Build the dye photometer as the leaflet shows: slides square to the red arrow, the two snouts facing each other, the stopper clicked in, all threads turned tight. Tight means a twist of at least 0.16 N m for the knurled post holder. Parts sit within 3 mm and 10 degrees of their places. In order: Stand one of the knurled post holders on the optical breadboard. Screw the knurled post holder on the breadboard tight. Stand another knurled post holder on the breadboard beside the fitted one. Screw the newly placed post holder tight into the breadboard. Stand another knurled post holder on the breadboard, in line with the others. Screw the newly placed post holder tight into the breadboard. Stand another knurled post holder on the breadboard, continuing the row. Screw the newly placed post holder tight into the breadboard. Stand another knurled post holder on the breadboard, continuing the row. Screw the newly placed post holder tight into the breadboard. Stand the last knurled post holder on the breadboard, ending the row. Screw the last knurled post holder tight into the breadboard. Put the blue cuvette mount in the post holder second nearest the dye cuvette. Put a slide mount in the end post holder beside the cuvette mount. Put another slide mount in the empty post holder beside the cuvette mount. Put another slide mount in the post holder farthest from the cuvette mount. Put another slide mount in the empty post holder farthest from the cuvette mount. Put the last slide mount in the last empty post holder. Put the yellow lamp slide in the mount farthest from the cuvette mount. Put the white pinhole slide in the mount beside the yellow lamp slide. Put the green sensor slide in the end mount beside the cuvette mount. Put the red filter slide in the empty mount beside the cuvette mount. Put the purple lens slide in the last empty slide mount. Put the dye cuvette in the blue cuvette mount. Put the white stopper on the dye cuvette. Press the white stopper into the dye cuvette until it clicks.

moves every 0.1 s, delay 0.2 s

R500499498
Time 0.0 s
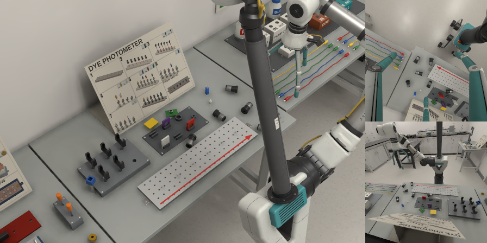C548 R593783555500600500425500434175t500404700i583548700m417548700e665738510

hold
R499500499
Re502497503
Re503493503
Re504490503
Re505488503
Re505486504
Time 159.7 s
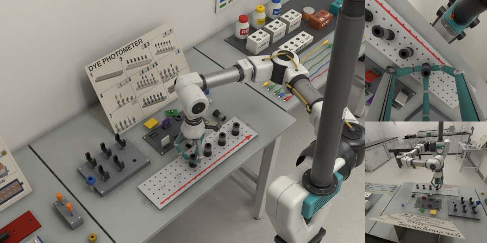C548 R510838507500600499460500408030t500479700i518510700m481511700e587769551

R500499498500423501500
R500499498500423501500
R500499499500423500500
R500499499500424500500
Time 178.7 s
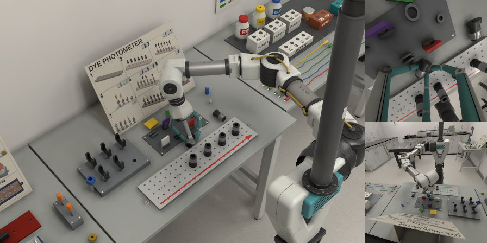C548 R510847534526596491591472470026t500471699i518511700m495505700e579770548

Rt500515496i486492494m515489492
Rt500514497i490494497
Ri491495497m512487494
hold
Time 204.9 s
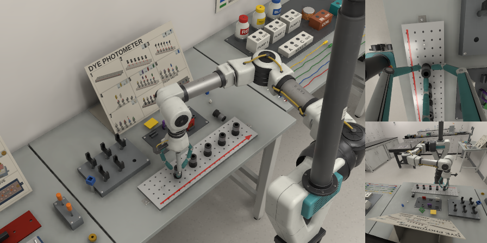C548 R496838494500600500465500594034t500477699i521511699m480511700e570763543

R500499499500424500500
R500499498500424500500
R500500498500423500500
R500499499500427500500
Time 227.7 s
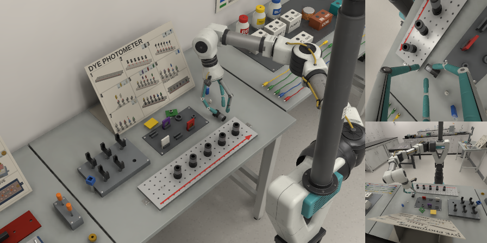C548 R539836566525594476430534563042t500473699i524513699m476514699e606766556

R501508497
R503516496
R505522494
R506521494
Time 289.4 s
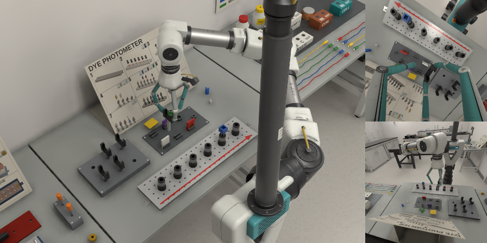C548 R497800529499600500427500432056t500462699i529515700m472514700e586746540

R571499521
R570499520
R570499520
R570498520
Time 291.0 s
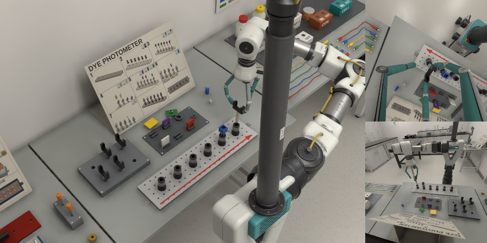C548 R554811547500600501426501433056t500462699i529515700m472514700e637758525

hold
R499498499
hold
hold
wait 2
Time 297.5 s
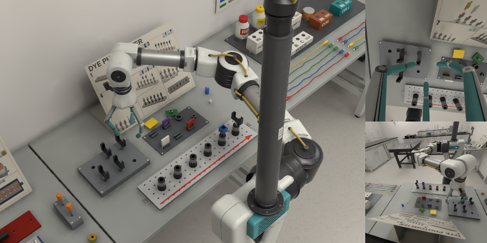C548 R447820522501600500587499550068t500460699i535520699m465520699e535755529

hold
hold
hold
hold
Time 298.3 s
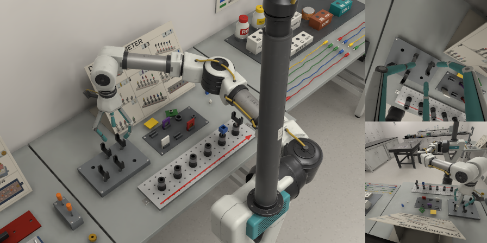C548 R440822521500600500575500567063t500462699i533519699m467519699e529757525

R500521498
R501518498
R500512498
hold
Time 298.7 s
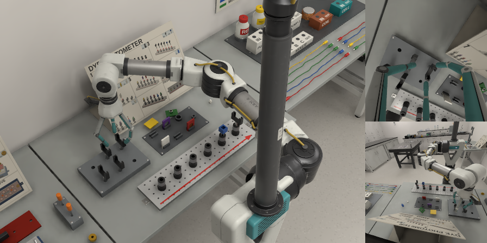C548 R440830521500600499573500568063t500462699i533519699m467519699e529760525

R500502498
hold
hold
hold
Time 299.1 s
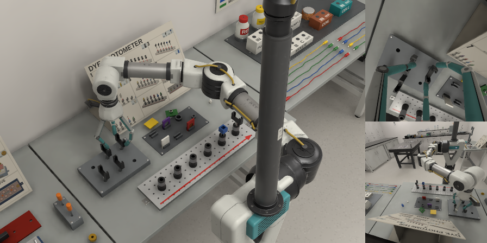C548 R440831521500600500573500568063t500462699i533519699m467519699e529761526

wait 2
Ri496498501m505498501
Ri493496500m507496500
Ri493496500m507496500
Ri492495499m508495499
Ri491496499m509496499
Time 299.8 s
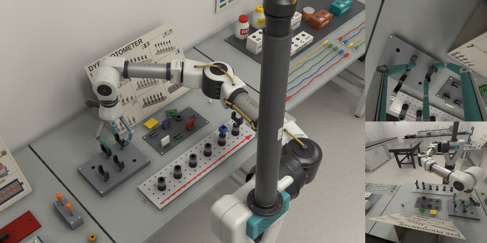C548 R440831521500600500573500568057t500462699i529516700m471516700e529761526

Ri492498499m508498499
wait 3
R500485499
R502472499
R512463498
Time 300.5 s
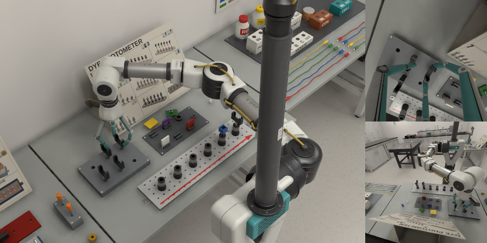C548 R440831521500600500573500568055t500462699i528514700m471514700e529761526

R525463497
R543471497e538485521
R557479497
R566485496
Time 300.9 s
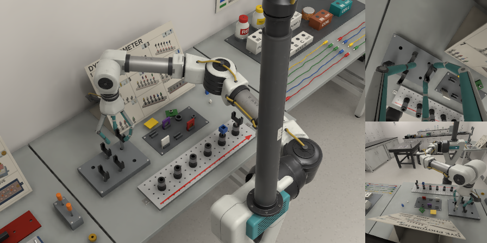C548 R444821520500600500573500568055t500462699i528514700m471514700e535756529

R570487495
R570488495
R571488495
R571489495
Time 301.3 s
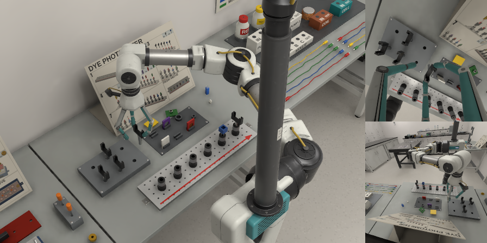C548 R464817520499600500573501568055t500462699i528514700m471514700e555754537

R571489495499500499500
R570489494
R570488495
R570488495499501499500
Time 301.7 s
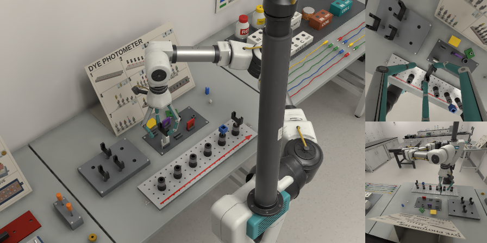C548 R487813519499600500573501568055t500462699i528514700m471514700e575754541

R569489495
R564493495e565503493
R555498495e557503491
R538500496
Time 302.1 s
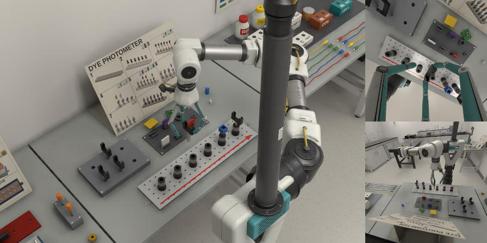C548 R509810518499600499574501567055t500462699i528514700m471514700e596754541

hold
hold
hold
hold
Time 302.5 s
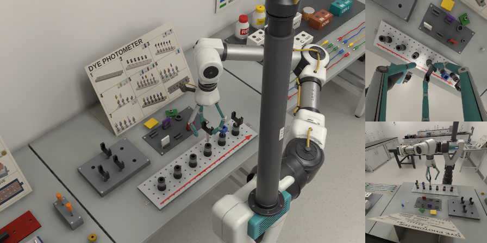C548 R521810517499600499574501567055t500462699i528514700m471514700e606755539

hold
R500502498
R500506499499499500500
R500509499499499501500
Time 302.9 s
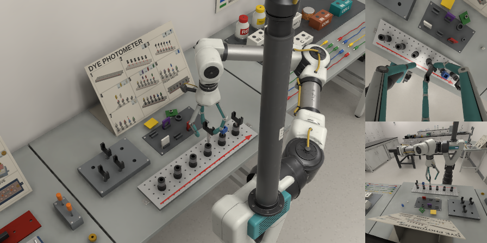C548 R521811517500600499574501567055t500462699i528514700m471514700e605755539

R500510499
R500509498
R500508498
R500507498
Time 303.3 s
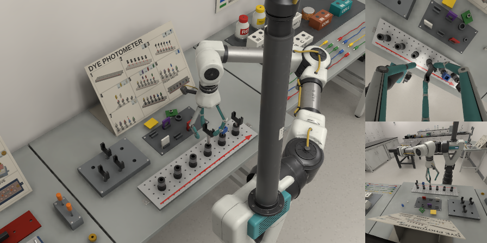C548 R521814517499600498573502568055t500462699i528514700m471514700e607756539

R500506499
R500504499
hold
hold
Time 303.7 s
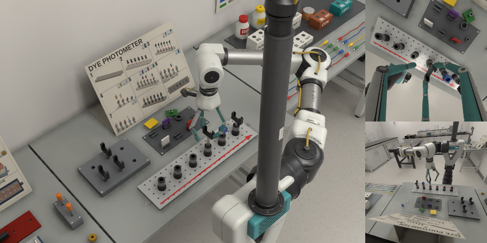C548 R521816517499600498573503568055t500462699i528514700m471514700e607757539

hold
hold
R500505498
R500511498
R500517498
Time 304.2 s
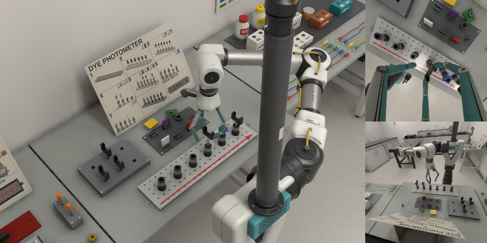C548 R521817517499600498573503568055t500462699i528514700m471514700e607758539

R500518499
R500516498
R500512498
R500507498
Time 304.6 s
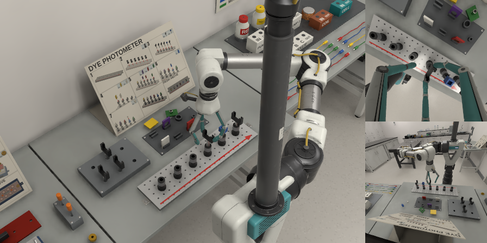C548 R521823517499600498573503568055t500462699i528514700m471514700e607760539

hold
hold
hold
Ri494499499m506499499
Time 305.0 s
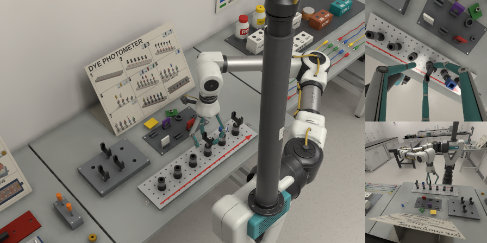C548 R521825517499600498573503568055t500462699i528514700m471514700e608761539

Ri498500500m502500500
Rt500499500i501500500m499500500
Rt500498500i501501500m499501500
Rt500497500i502501500m498501500
Rt500497500i502502500m498502500
Rt500496500i505503500m495503500
Rt500498500i505505499m495504499
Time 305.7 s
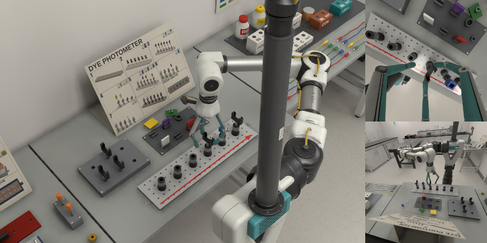C548 R521825517499600498573503568061t500459699i531515700m469515700e608761539

Rt500501500m497504499
Rt500503500
Ri500501500
Rt500501500
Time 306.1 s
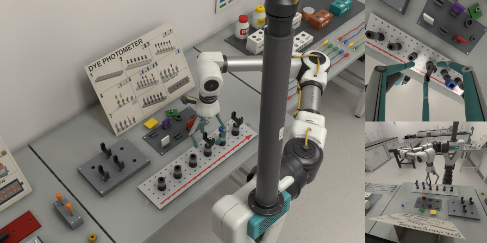C548 R521825517499600498573503568069t500459699i536520700m465520700e608761539

R500497499
R498483498
R494469497
R475469492e473484505
R455479487
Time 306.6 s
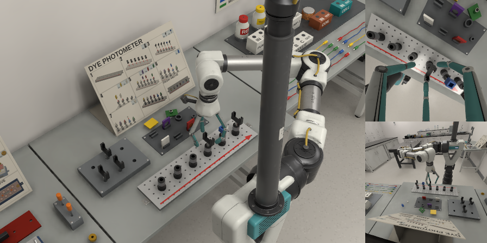C548 R520821517499600498573503568069t500460699i535520700m465520700e607760539

R438492482
R430499480501500500500
R428502479
R428503479501501500500
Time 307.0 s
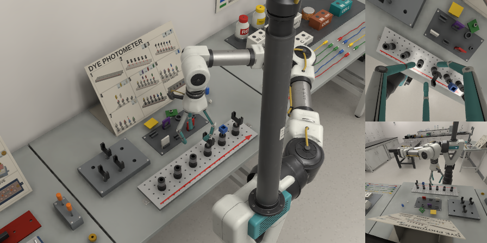C548 R504816513499600498573502568069t500460699i535520700m465520700e588756541

R428503479501501500500
R428504479
R428503479e430497484
R428503478501500501500
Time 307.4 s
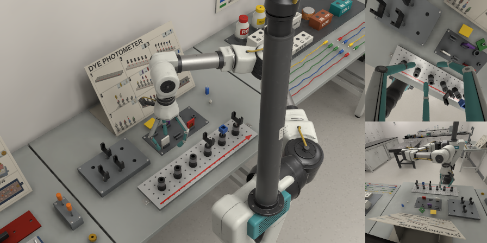C548 R482818507500600498574501567069t500460699i535520700m465520700e564755540

R428503479
R429503479
R429503479501500500500
R432503480
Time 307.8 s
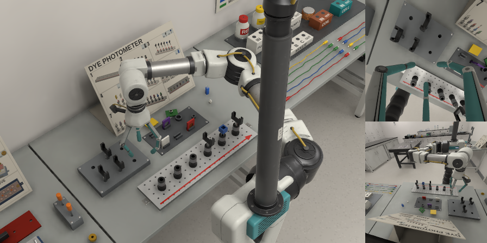C548 R459819501500600499574501567069t500460699i535520700m465520700e542754532

R450502484
hold
hold
hold
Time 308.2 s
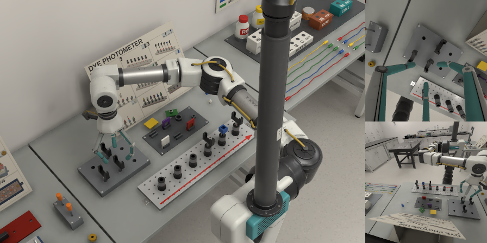C548 R441820495501600499574500567069t500460699i535520700m465520700e526754523

R500499499501500501500
hold
R500501499t500502500i498499500m502499500
R500509499t500505499i494496499m506497499
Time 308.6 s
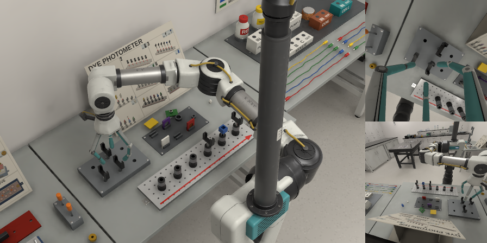C548 R441820496500600500574500567069t500460699i535520700m465520700e526754523

R500518499t500502500i498499500m502499500
R500523499
R500523499500499500500
R500521499
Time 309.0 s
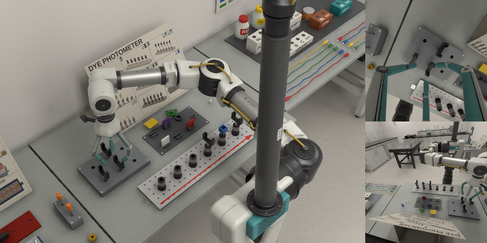C548 R441824496500600500574500567062t500462699i532519699m468519699e526757523

R500518499
R500512498
R500506498
hold
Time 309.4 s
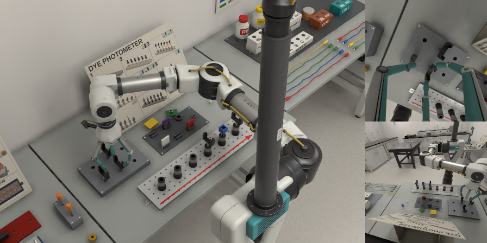C548 R441831496500600500573500568063t500462699i533519700m467519699e526760523

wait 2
Ri496497501m505497501
R500499499i493496500m507496500
Ri492496500m508496500
Ri491495499m508495499
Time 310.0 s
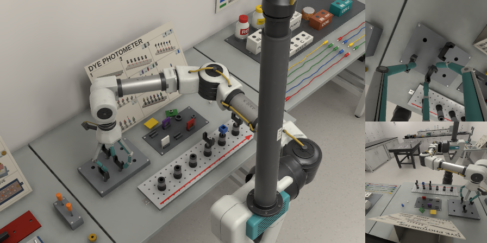C548 R441831496500600500573500568060t500462699i531518700m470518700e526760523

Ri490496498m509496498
hold
Ri492499499m509499499
Rm509500499
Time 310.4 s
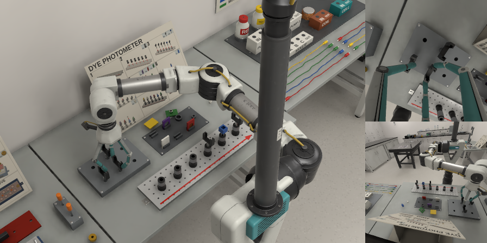C548 R441831496500600500573500568055t500462699i528514700m471514700e526760523

hold
Ri491499498
hold
hold
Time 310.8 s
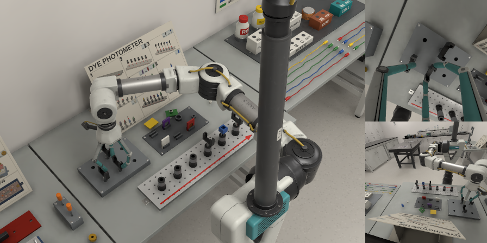C548 R441831496500600500573500568055t500462699i529514700m472514700e526760523

R500486499
R501474498
R507463495
R517462491
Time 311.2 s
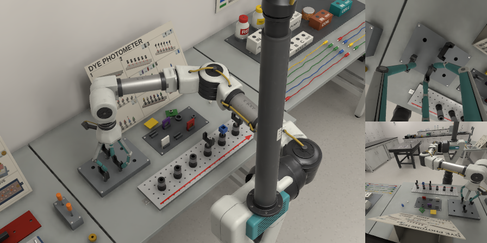C548 R441829496500600500573500568055t500462699i528514700m471515700e526759523

R532467485
R545473480
R554477476499500500500
R558479474
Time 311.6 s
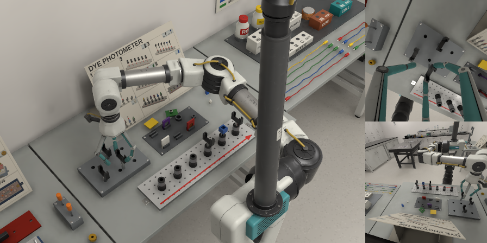C548 R449818492500600500573500568055t500462699i528514700m471515700e531754526

R560481474
R559482474e534491515
R554487476
R547492478
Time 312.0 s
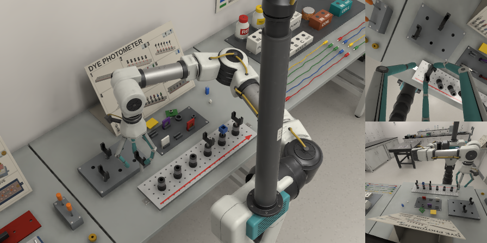C548 R467812485499600499573501568055t500462699i528514700m471515700e543751532

R532496484
hold
hold
R501499498
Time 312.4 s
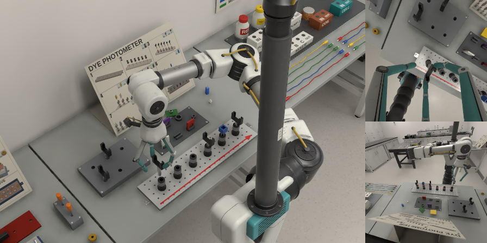C548 R479810480499600499573501568055t500462699i528514700m471515700e549750535

hold
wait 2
R500503498499501500500
R500507498499501501500
R500511499
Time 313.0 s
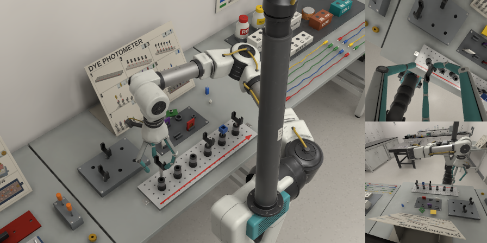C548 R480810480500600499573501568055t500462699i528514700m471515700e549750535

R500512499500501502500
R500511498
R500509498500501501500
R500508498
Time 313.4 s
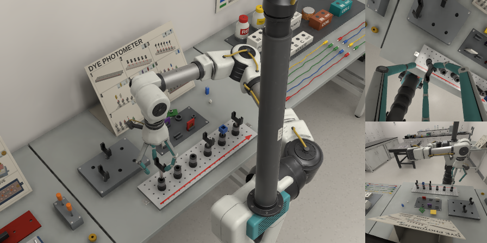C548 R480814480498600498574503567055t500462699i528514700m471515700e550752535

R500507499
hold
hold
hold
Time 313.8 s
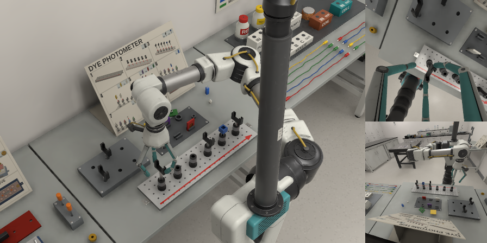C548 R480817479498600498575503567055t500462699i528514700m471515700e550754536

hold
R500506498
R500512498
R500517498
R500518499
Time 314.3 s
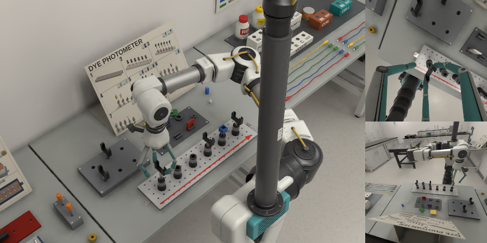C548 R480818479498600498575503566055t500462699i528514700m471515700e550755536

R500516499
R500512499
R500507498
hold
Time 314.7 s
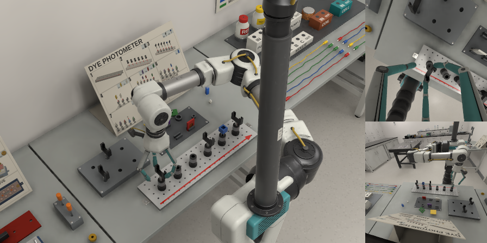C548 R480824479498600498575503566055t500462699i528514700m471515700e550758536

hold
hold
Ri496500499m504499499
Ri500500501m500499500
Rt500499500i501500500m499501500
